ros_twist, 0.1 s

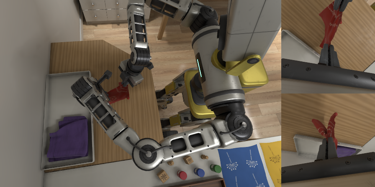R 394 -32 1006, 30 10 -95, -51 86 -7, 3. L 487 19 1006, -21 -20 -96, -51 86 -7, 3. Base. Camera 397 251 1688, -11 -31 -94, -99 8 8

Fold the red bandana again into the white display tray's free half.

right_twist: {linear: {x: 0.081, y: -0.050, z: 0.034}, angular: {x: -0.07, y: -0.03, z: 0.53}}
right_gripper: {position: 0.003}
left_twist: {linear: {x: 0.043, y: 0.010, z: 0.033}, angular: {x: -0.10, y: -0.07, z: 0.52}}
left_gripper: {position: 0.002}
cmd_vel: {linear: {x: 0.000, y: 0.000}, angular: {z: 0.00}}
